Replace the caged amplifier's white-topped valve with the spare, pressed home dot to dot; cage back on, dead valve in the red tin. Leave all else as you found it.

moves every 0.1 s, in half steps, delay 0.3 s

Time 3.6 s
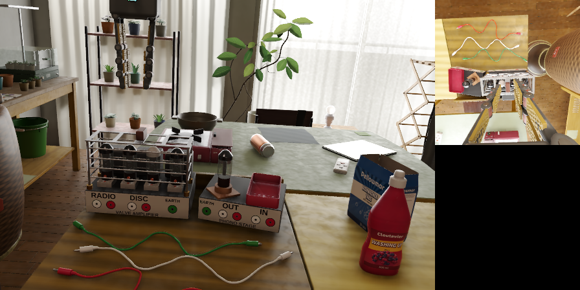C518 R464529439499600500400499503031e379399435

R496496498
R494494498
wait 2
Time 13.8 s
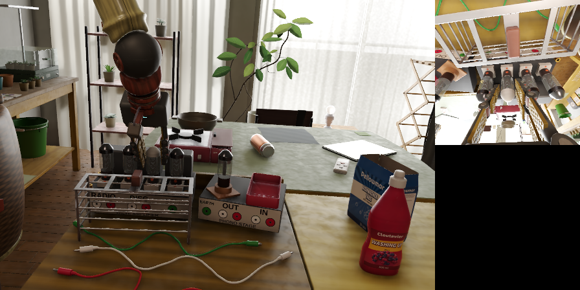C518 R471575449501587550400499503038e417425423

R498496500
hold
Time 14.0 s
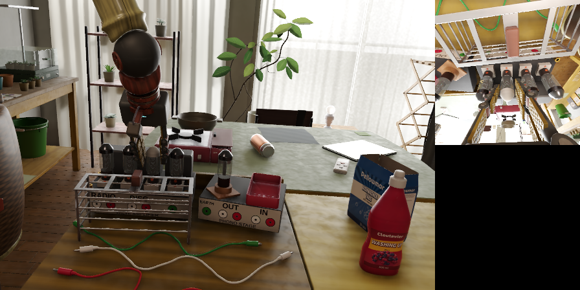C518 R471575449502587550400500503038e417425423

hold
hold
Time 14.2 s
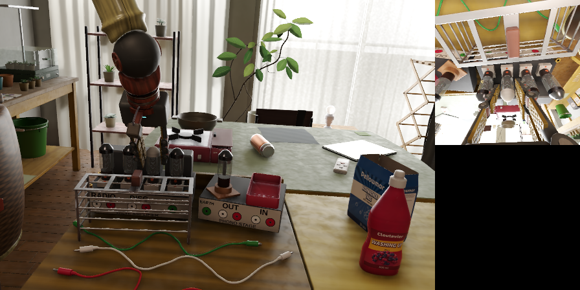C518 R471575449502587550400500503037e417425423

hold
hold
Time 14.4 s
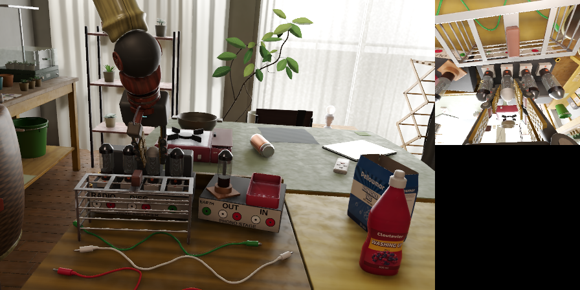C518 R471575449502587550400500503032e417425423

hold
hold
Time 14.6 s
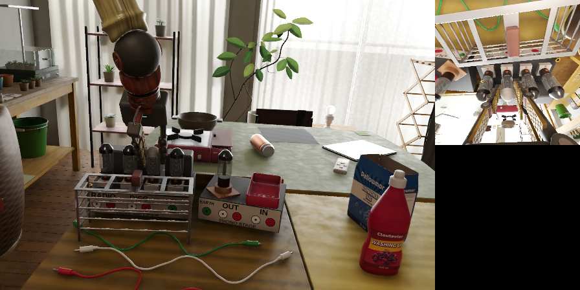C518 R471575449502587550400500503031e417425423

R496490500
R498482500
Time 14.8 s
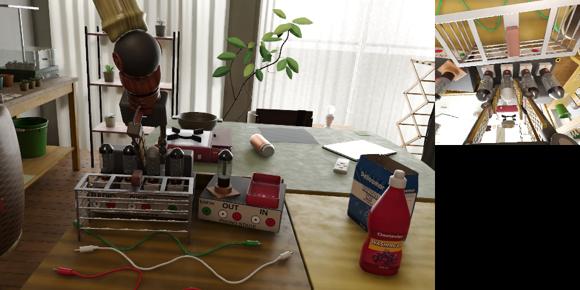C518 R471575449502587550400500503031e417425423

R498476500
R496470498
